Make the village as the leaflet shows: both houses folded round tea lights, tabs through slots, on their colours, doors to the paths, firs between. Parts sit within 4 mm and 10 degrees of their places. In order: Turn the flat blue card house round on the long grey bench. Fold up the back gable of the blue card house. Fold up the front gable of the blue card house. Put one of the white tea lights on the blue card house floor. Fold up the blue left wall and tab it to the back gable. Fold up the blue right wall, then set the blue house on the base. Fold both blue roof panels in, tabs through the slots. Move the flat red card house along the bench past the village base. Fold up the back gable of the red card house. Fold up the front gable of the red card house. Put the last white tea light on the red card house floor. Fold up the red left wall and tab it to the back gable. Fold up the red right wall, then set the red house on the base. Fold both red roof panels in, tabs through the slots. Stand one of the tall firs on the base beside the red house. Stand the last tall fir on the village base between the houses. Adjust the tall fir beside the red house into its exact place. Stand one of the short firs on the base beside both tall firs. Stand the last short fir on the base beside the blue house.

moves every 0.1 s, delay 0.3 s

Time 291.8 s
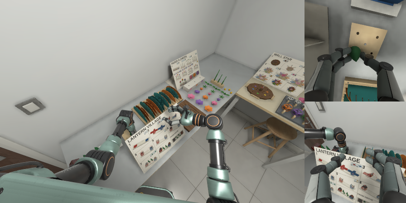C550 R519637341420539546549500587050t500466646i512533646m488533647e556631237 L457711348500600500426500567018t500518645i512483646m488485647e446624274

L500483499
L498471498
L493463495
L479463489
L466470481
L458476477
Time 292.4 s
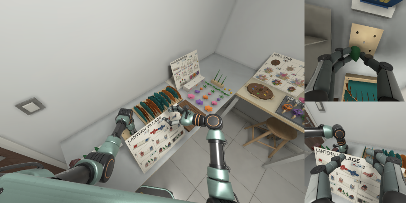C550 R519637341420539546549500587050t500466646i512533646m488533647e556631237 L457702348500600500426500567018t500518645i512483646m488485647e445626270

L457477477
L457477477
L458478476
L461488472
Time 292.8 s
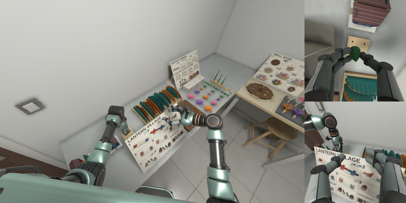C550 R519637341420539546549500587050t500466646i512533646m488533647e556631237 L443690341500600501426499567018t500518645i512483646m488485647e432629260

L465499467
L473514463
L481523464
L491518476
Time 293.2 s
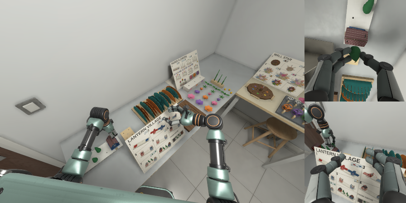C550 R519637341420539546549500587050t500466646i512533646m488533647e556631237 L426684330500600500426500567018t500518645i512483646m488485647e413627249

hold
hold
L501499500
L500501498
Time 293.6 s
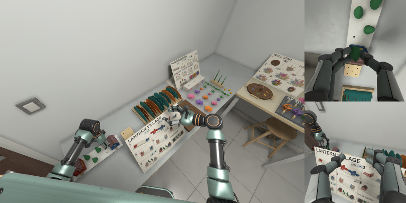C550 R520637341420539546549500587050t500466646i512533646m488533647e557631238 L419691319500600500426500567018t500518645i512483646m488485647e407625240

L497508493501500502500
L495516489502500503500
L495520487502500504500
L495521489502500504500
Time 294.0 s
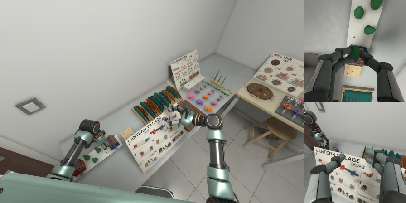C550 R519637341420539546549500587050t500466646i512533646m488533647e556631237 L419691318500600500426500567018t500518645i512483646m488485647e407625239

L497523492
L499523496501500501500
L500517499
L501509499
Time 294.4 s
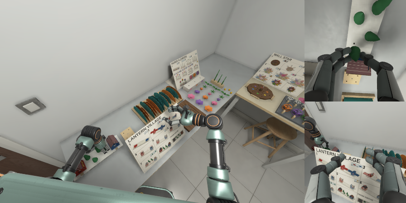C550 R519637341420539546549500587050t500466646i512533646m488533647e556631238 L417700314494600502426494567018t500518645i512483646m488485647e410626235

L500503499
hold
L500499499
hold
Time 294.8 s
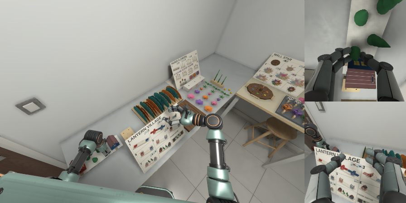C550 R519637341420539546549500587050t500466646i512533646m488533647e556631237 L417707313494600503426494567018t500518645i512483646m488485647e412627235

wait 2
L500500499
L500501499
L500502499
L500502499
L500502499
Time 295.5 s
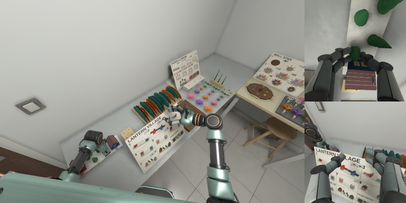C550 R519637341420539546549500587050t500466646i512533646m488533647e556631237 L416707313494600503426493567018t500518645i512483646m488485647e412627236

L500501500
hold
hold
hold
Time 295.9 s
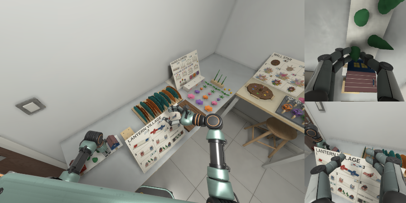C550 R519637341420539546549500587050t500466646i512533646m488533647e556631237 L416709314494600503426493567018t500518645i512483646m488485647e413627236

L501502498
L501504498
L500504499
L500504499t500493498i500504499m500505499
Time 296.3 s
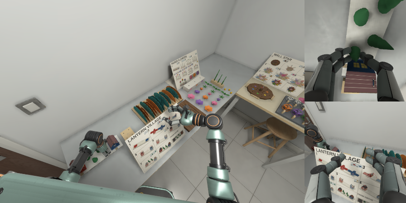C550 R519637341420539546549500587050t500466646i512533646m488533647e556631237 L416709314494600503426493567018t500518645i512483646m488485647e413627236

Lt500498499i500502499m500502499
Lt500501500i500499500m500499500
Lt500502500i500498500m500498500
Lt500503500i500496500m500496500
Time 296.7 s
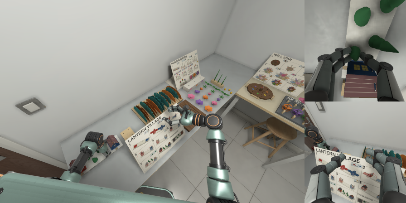C550 R519637341420539546549500587050t500466646i512533646m488533647e556631237 L416711314494600503426493567018t500519645i512482646m488484647e414627236

Lt500504500i500495500m500496500
Lt500506500i500494500m500493500
Lt500504500i500496500
hold
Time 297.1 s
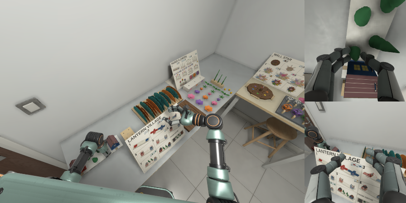C550 R519637341420539546549500587050t500466646i512533646m488533647e556631237 L416711314494600503426493567025t500522646i512479646m488481647e414627236

hold
hold
hold
L501488500t500501500i500499500m500498500
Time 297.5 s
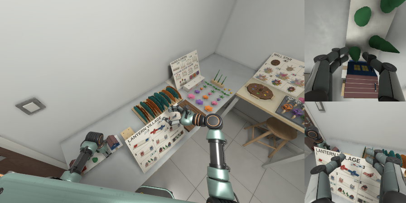C550 R519637341420539546549500587050t500466646i512533646m488533647e556631237 L416711313494600503426493567033t500526646i512475646m488476647e414627236

L501476500
L500466499
L499462498t500504500i500496500m500496500
L500460499
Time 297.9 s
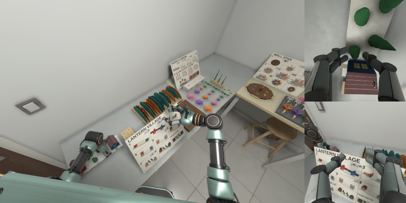C550 R519637341420539546549500587050t500466646i512533646m488533647e556631237 L417706314494600503426493567035t500527646i512475646m488474647e412626235

L500459499i500496500
L500459500t500504500i500496500m500496500
L500458499t500504500i500496500
L500459499t500506500i500494500m500494500
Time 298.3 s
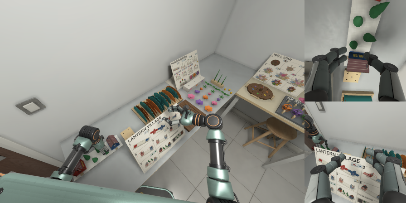C550 R519637341420539546549500587050t500466646i512533646m488533647e556631237 L416690314494600504426493567042t500530646i512471646m488471647e405623234

L501462499
L501475499
hold
hold
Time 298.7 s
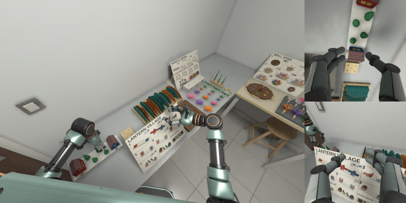C550 R519637341420539546549500587050t500466646i512533646m488533647e556631237 L416673314494600503426493567052t500535646i512466646m488466647e395618236

hold
hold
hold
hold
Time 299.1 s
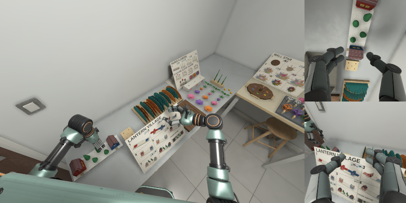C550 R519637341420539546549500587050t500466646i512533646m488533647e556631237 L416671314494600503426493567055t500536646i512465646m488465647e394617237

hold
hold
hold
hold
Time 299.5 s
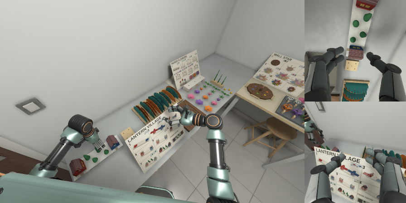C550 R519637341420539546549500587050t500466646i512533646m488533647e556631237 L416671314494600503426493567055t500536646i512465646m488465647e394617237

hold
hold
hold
hold
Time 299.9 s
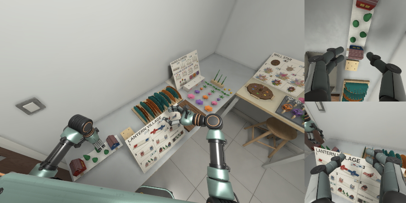C550 R519637341420539546549500587050t500466646i512533646m488533647e556631237 L416671314494600503426493567055t500536646i512465646m488465647e394617237

done
